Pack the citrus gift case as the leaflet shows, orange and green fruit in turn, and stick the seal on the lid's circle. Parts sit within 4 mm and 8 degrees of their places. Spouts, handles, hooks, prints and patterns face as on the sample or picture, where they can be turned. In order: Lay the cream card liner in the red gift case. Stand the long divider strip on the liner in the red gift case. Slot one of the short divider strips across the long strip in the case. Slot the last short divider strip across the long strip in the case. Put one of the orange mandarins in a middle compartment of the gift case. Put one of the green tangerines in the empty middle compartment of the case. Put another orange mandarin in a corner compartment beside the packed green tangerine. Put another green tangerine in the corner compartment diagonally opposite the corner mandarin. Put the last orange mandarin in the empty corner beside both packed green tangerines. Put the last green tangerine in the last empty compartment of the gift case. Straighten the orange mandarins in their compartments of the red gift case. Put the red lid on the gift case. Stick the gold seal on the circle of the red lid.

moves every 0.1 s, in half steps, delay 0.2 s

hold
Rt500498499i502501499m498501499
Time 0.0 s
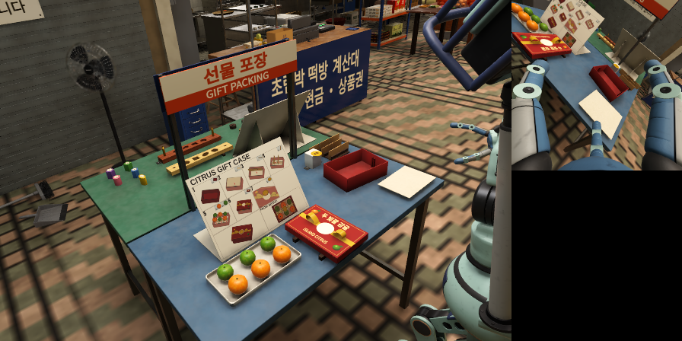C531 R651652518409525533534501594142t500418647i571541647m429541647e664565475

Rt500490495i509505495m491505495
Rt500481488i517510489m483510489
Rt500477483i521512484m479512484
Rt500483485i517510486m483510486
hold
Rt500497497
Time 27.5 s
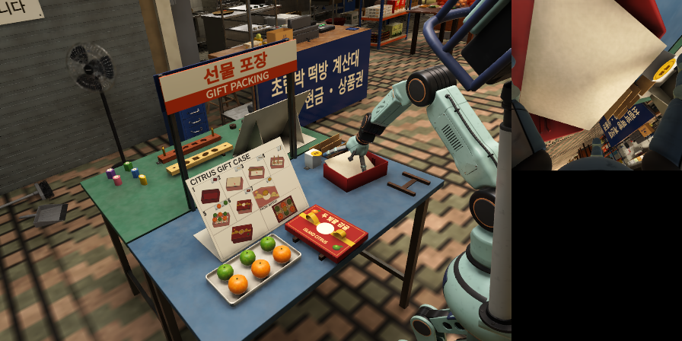C531 R578698594476588540456453576142t500391627i595555629m404555628e614590504

R499490509464500479500
R500496507465502480500
R502502501467502481500
R503504495469500482500
R509508484478500487500
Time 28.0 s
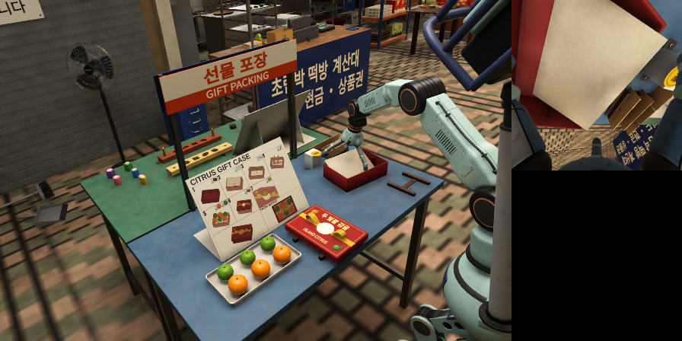C531 R578697595494599510451489586142t500391627i595555629m404555628e610604513

R514510476486500492500
R516506472491500495500
R515502474
R513498478497500498500
R512494479495500497500
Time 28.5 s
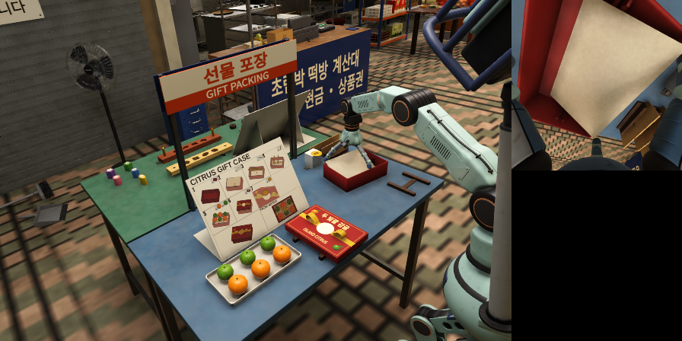C531 R581699589502600497450504587142t500391627i595555629m404555628e610607514

R509476484500500500500
R505456487505500503500
R503442490509500505500
R503442495510500506500
R502456497510500506500
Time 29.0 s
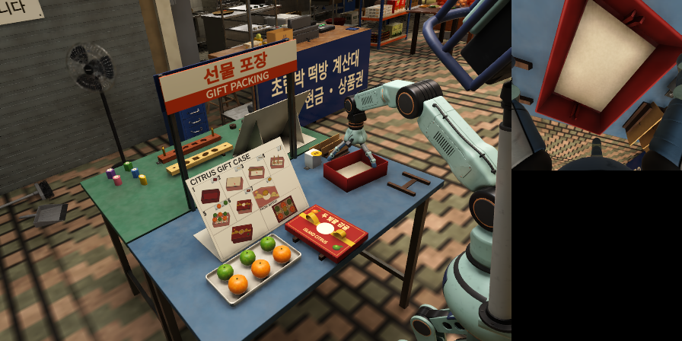C531 R584692585501600498450502587142t500391627i595555629m404555628e612597509

R501472498507498504500
R500488500
hold
R500500500
hold
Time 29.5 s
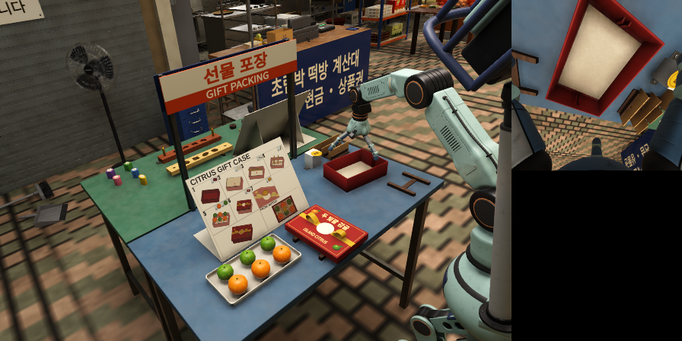C531 R584683584498600505450495586142t500391627i595555629m404555628e613591505

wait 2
B501500499
B508498495
B522494488
B536490480
B547487474
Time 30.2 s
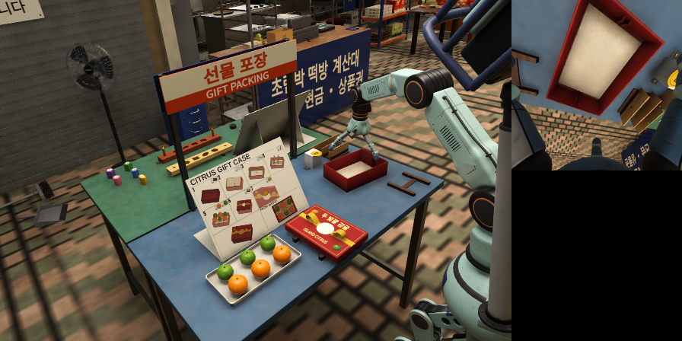C531 R585683586497600505450495587142t500391627i595555629m404555628e612591509

B553485470
B552485470
B546487474
B536490479
B522494487
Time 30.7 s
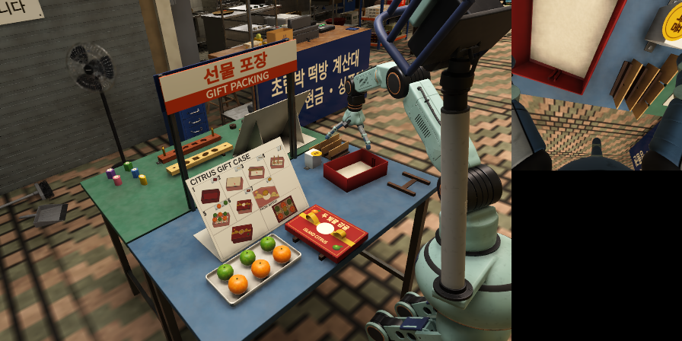C531 R585683615498600504460495591142t500391627i595555629m404555628e605591535

hold
hold
hold
hold
hold
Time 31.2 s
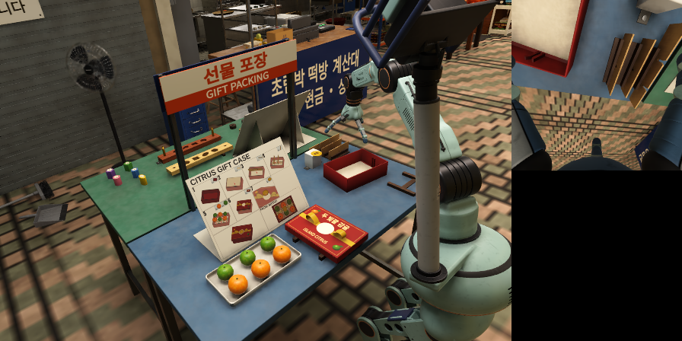C531 R587683623498600505463495593142t500391627i595555629m404555628e604591541

hold
hold
R512492486500496500500t500509507i492495506m509495506
R526484472503494499500t500512510i489493509m512493509
R542472455503490497500t500511509i489494508m511494508
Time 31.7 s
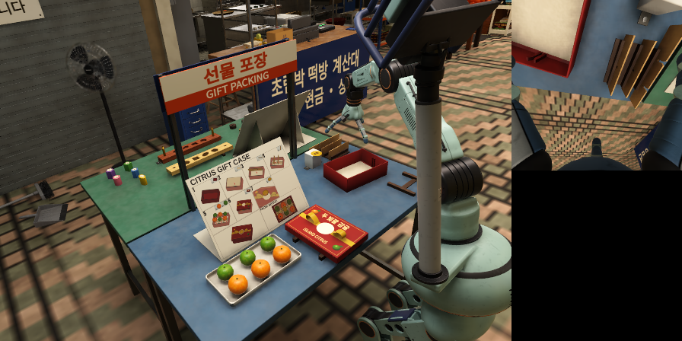C531 R587683622498600505461495592142t500393629i593554630m406554630e604590540

R555462438504486495500t500512509i491495507m510494508
R561458430504484495500t500512508i490494507m511494508
R564458427504484495500t500511507i488493508m511494508
R566458427504484495500t500510505i489494506m511494506
R566456427504484495500t500508503i490494504m510494504
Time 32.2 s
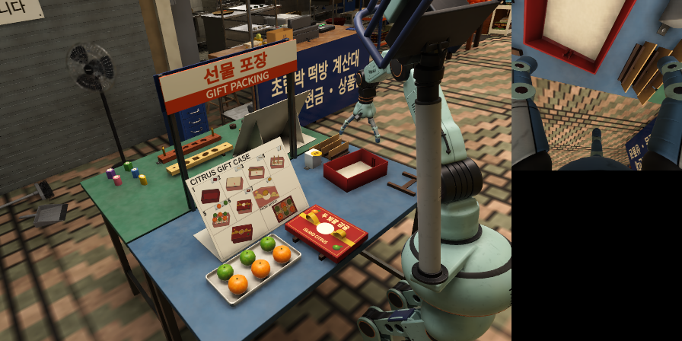C531 R602673606500600510450492586142t500412643i577544643m423544643e610573523

R565456425502482494500t500506502i491495502m510494502
R564458427502482494500t500505501i488493501m512493501
R564456427503482493500t500505500i490494500m510494500
R562454426505480493500t500506500i491495500m509495500
R561452423506478491500t500510500i491495500m509495500
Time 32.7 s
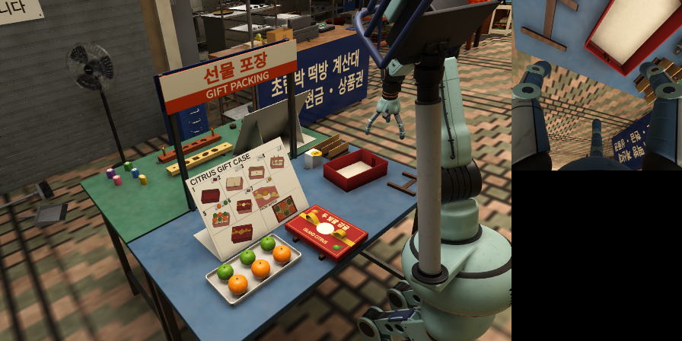C531 R620661586503599515436490576126t500423647i559534647m441534647e615561500

R559452424505474489500t500510500i490494500m510495500
R547454433505468487500t500509500i490495500m510495500
R527458444506462485500t500508500i490495500m510494500
R481478484507464483500t500508500i490494500m510494500
R440500525506468485500t500509500i490494500m510494500
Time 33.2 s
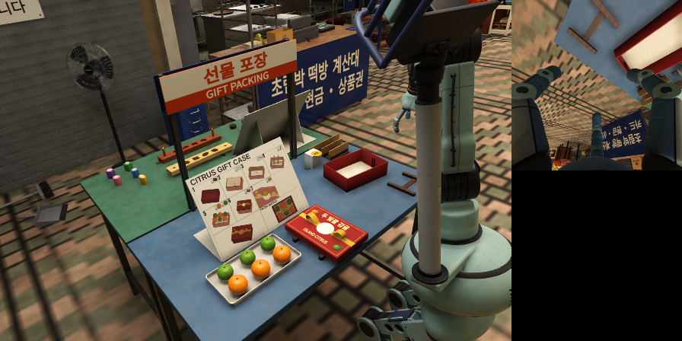C531 R633650569506597522419492558099t500436647i547527647m453527647e613556474

R420518554505474489500t500510500i490494500m510494500
R418524564503480493500t500510500i489494500m511494500
R417526568503482493500t500509500i489494500m511494500
R420528569503484493500t500511500i489493500m511493500
R422530570502484494500t500512500i491494500m506496500
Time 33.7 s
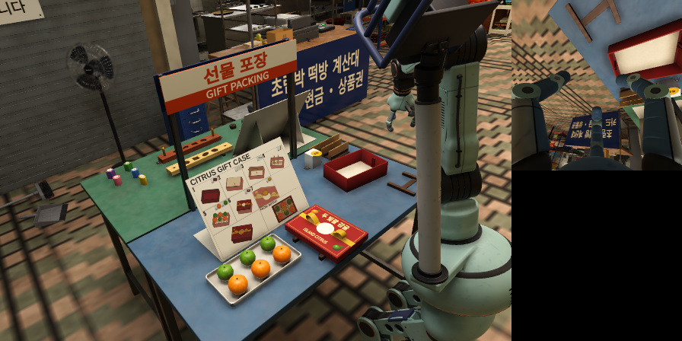C531 R614653580511595529406501533062t500453647i530518647m470518647e614557484

R425530573502484494500t500513500i495497500m505497500
R429530575505484493500t500513500i497498500m504498500
R432532576505484493500t500510499i498499499m502499499
R434532579503484493500t500503499i494497498m507496498
R435532580503484493500t500505500i499500500m501499500
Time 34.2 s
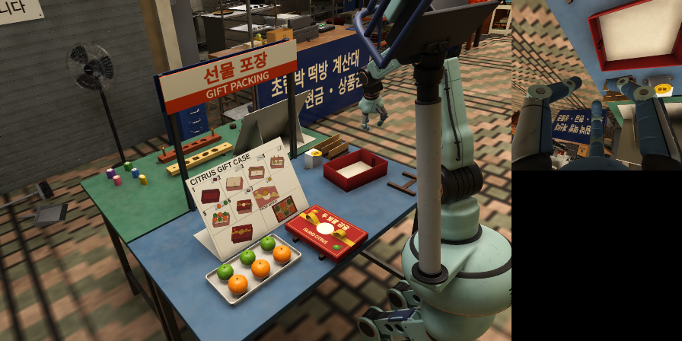C531 R596660598513594533402507520037t500470647i522512647m478513647e607564505

R437534582503484493500t500504499i496498499m504498499
R440534584503484493500t500508497i492495496m508496496
R442534584503486493500t500501500i502501500m498501500
R445534583503486493500
R445534583503484493500
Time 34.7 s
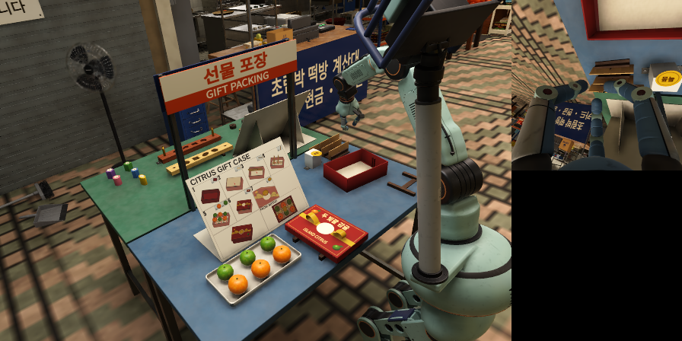C531 R578669620516592536401515505021t500479645i515508644m485509644e597579526

R445534583503486493500
R449532579505488493500
R454534570505488493500
R465542555502490494500
R475548541502492496500
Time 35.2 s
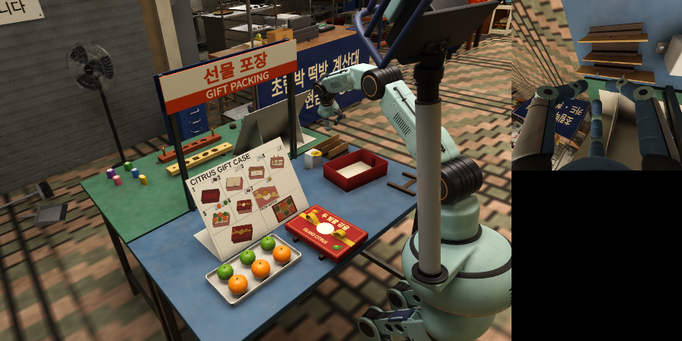C531 R563678642517590540403522493031t500476646i520512646m480512646e587603542

R486540524
R494530510503498499500
R498516504
hold
hold
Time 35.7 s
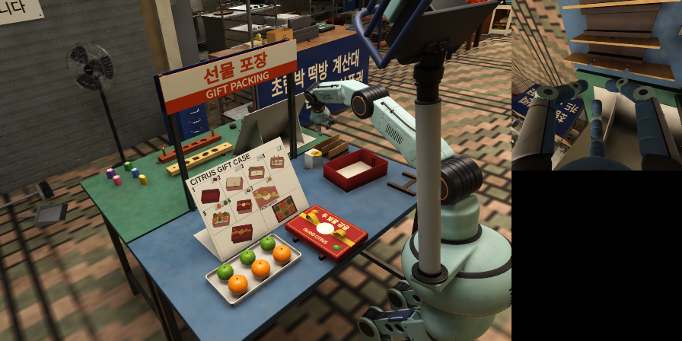C531 R558688650518589541404525489031t500476646i520512646m480512646e584616548

hold
hold
R506516496
R512534492
R513544490500498500500
R510544491
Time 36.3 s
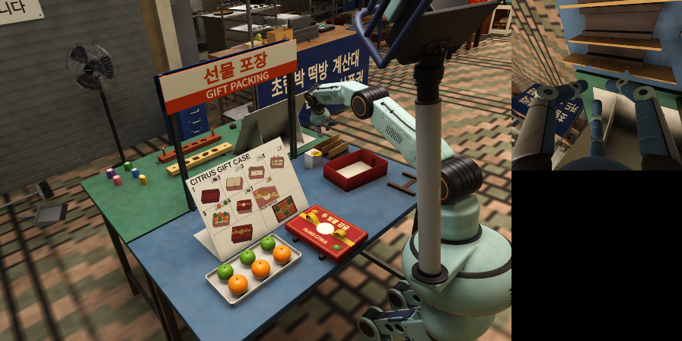C531 R559691649518589542404525489031t500476646i520512646m480512646e585615547

R507540494
R505536498
R503528499
R500522500
R500512500
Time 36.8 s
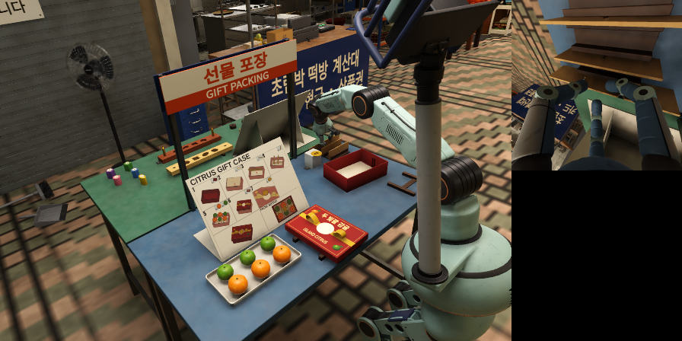C531 R561702648518589542404525488031t500476646i520512646m480512646e585616548

hold
hold
hold
Rt500504500i497498500m503498500
hold
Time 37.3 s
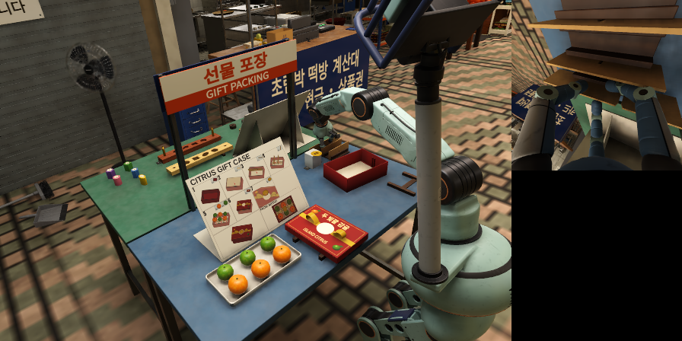C531 R561704648518589542404525488031t500476646i520512646m480512646e585617548

Rt500504500i497498500m503498500
Rt500504500i497498500m504498500
Rt500504500i497498500
Rt500504500i496498500m504498500
Rt500504500m504498500
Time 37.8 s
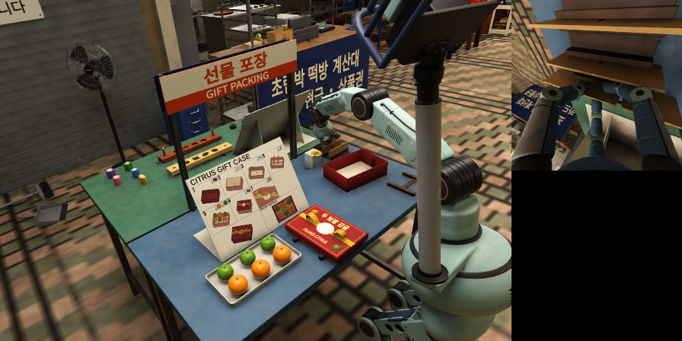C531 R561704648518589542404525488019t500483646i516509646m485509646e585617548

Rt500504500i496498500m504498500
Rt500504500i496498500m504498500
Rt500504500i496498500m504498500
Rt500504500i496498500m504498500
Rt500505500i496498500m502499500
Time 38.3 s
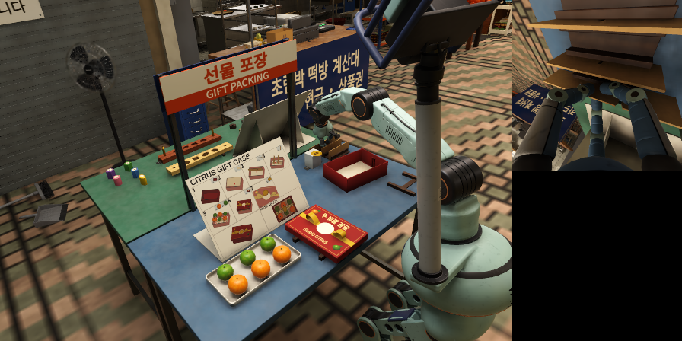C531 R561704648518589542404525488007t500489647i511506646m490506647e585617548

Rt500499500i496497500m499500500
Ri495497500
Rt500498500i495497500
Rt500508497i491496495m510494495
Rt500521488i477488481m526486482
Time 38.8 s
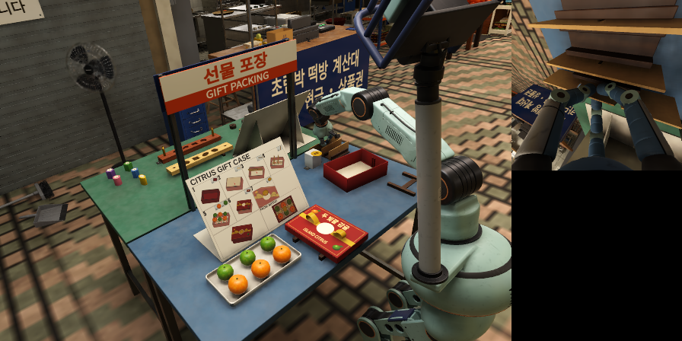C531 R561704647518589542404525488005t500489647i506503648m488506647e585617548

Rt500530479i467482465m537480466
Rt500530476i465480461m538479462
Rt500529477
R500490500i465481462m537480463
R500472500
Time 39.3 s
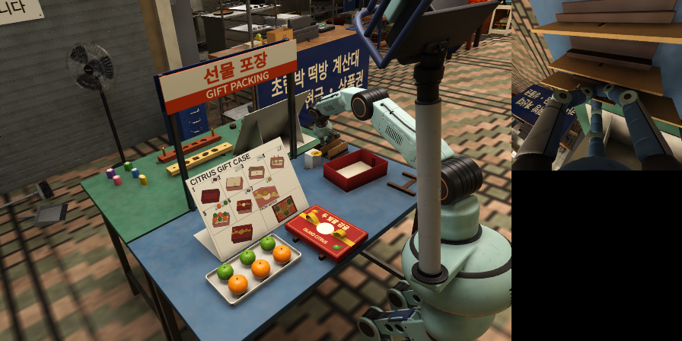C531 R561703647518589542404525488000t500494645i505502646m491504646e585617548

R500448500t500528478
R500426500
R505418489
R510420470499502502500
R519438447498504506500
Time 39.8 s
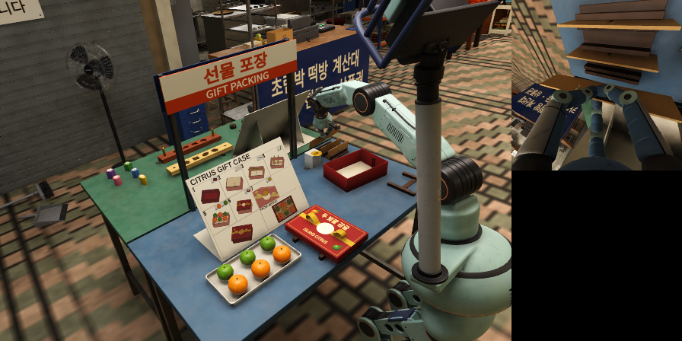C531 R561687646518589542404525488000t500495644i505503646m492505646e586609545

R525462428497504507500
R529484417498506506500
R533494408498506506500
R533498403496506505500
R536498400497508503500
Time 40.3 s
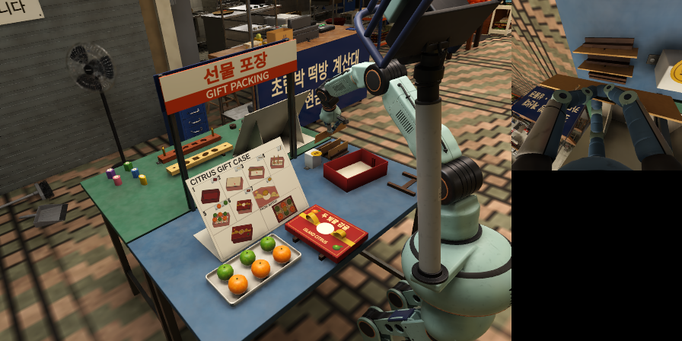C531 R568679627514590541402519492000t500495644i505503646m492505646e592585531

R535498402498508499500
R534500399499508497500
R532500401499508493500
R533498403499510491500
R529506412499510493500
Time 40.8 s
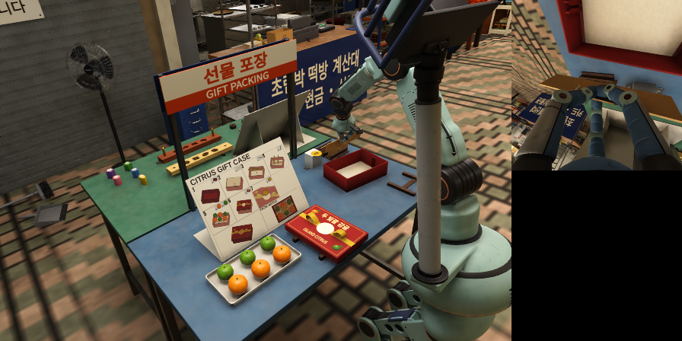C531 R579679597519590539402521499000t500495644i505503646m492505645e598570513

R525518428499506493500
R517526453500504496500
R507528477
R501524492499502497500
hold
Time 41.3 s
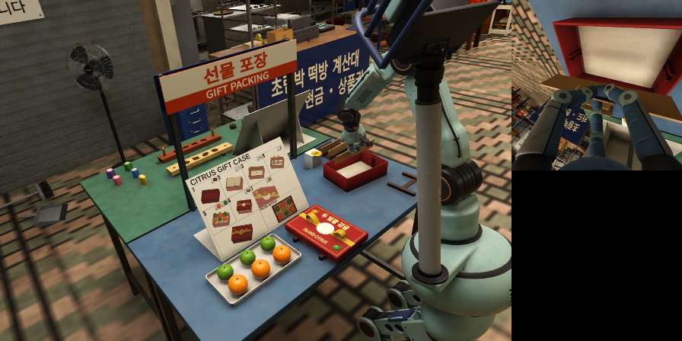C531 R584683583524589539403524504000t500495644i505503646m492505645e600566506

R500502500
hold
hold
hold
R499502502491502494500
R499502502486506488500
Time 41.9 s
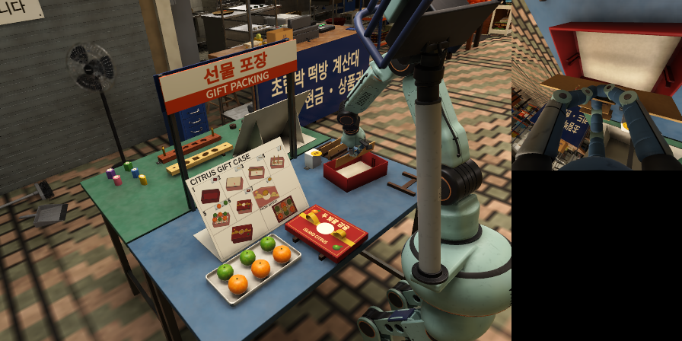C531 R584685583525589538403525504000t500495644i505503646m492505645e599567507

R497504501483506484500
R498508499484506485500
R498514499489504491500
R498520499
R496518498497500503500
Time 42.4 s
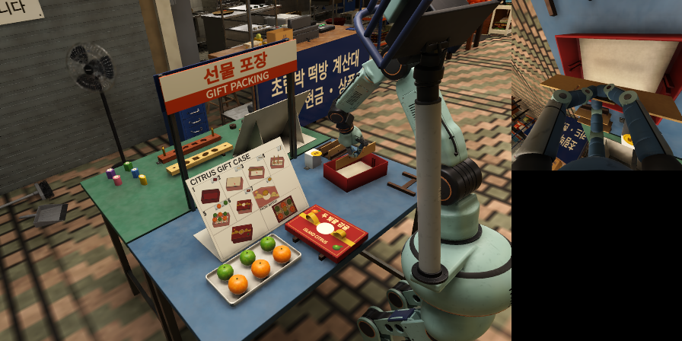C531 R584687582537590525407537505000t500495644i505503646m492505645e595571513

R497516497495500507500
R500516500496500509500
R504516502496500509500
R503516503
R502518501
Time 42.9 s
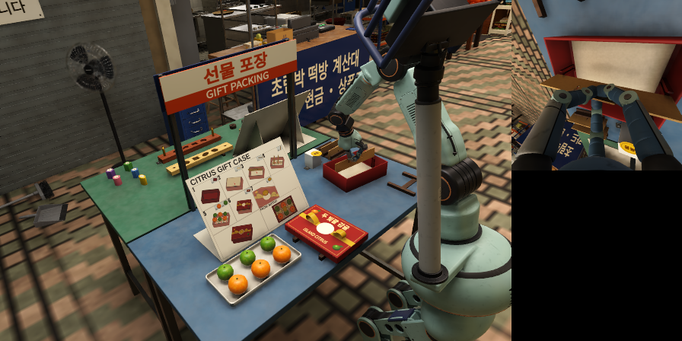C531 R584691582531593521405531503000t500495644i505503646m492505645e595573515

R500522500
R500526500
R500532500m536479464
R500534500
R500532500
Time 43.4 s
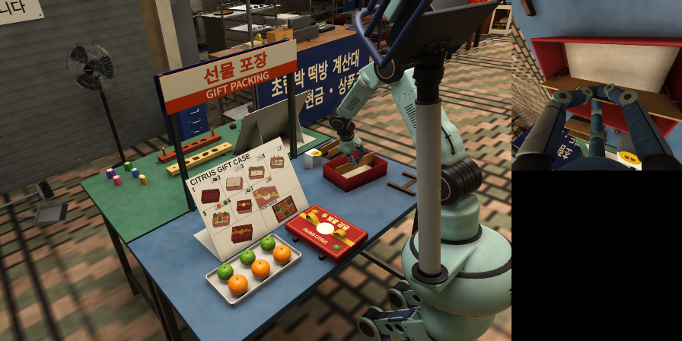C531 R584698582531593521405531503000t500495644i505502646m492505645e593576519

R500526500
R500516500
hold
hold
Rt500522485i472484474m529483475
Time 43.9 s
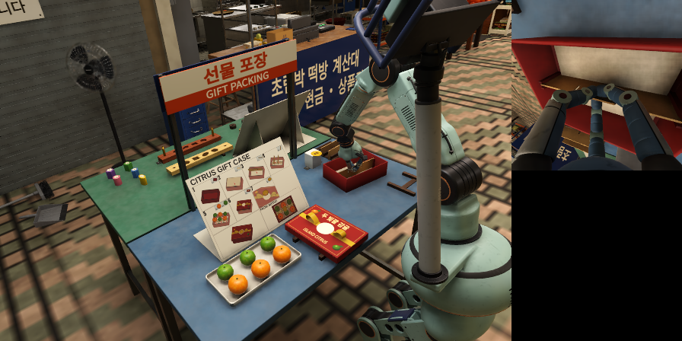C531 R584704582531593521405531503000t500494645i505502645m492505645e591578522

Rt500508496i489494493m511493494
Rt500499500i501500500m499500500
Rt500497500i502502500m498501500
Rt500496499i504503499m497502499
Rt500487501i513508500m488507500
Rt500485501i514508500m487509500
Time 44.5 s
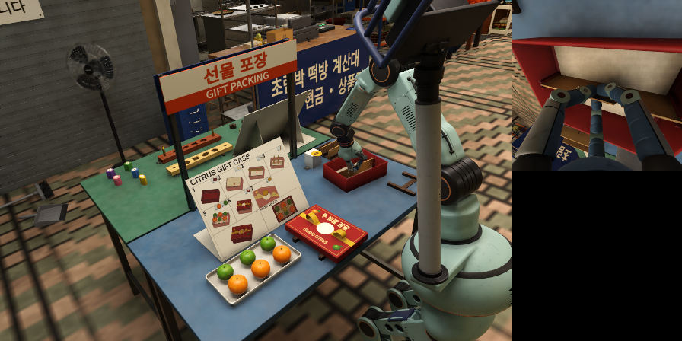C531 R584704582531593521405531503005t500491645i508504646m488506646e591578522

Rt500489501i510506501m492505501
Rm498501501
hold
R500496500
R500480500m501500500
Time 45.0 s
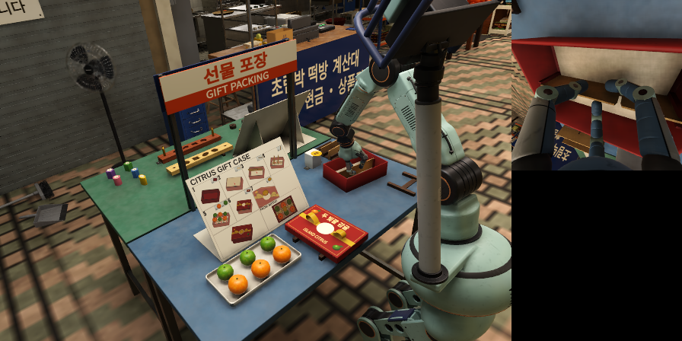C531 R584704582531593521405531503032t500476646i520511646m478512647e591578522

R500460500
R498434504
R497418514499498502500
R489430543501494509500
R481454572501492513500
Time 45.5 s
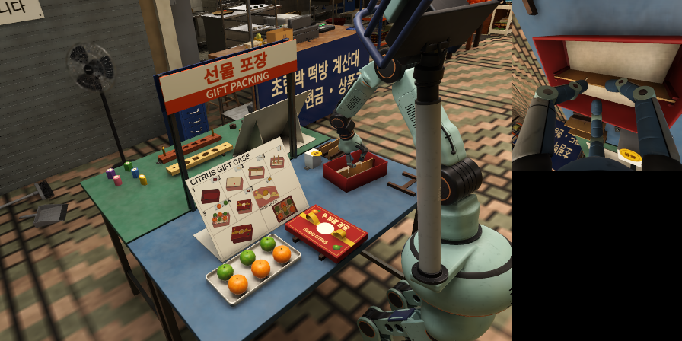C531 R583688585529593521404529502031t500476646i520512646m479512647e595572515

R476476592503490514500
R473488599505490515500
R474494597505490515500
R473494599503490514500
R471494598504490512500
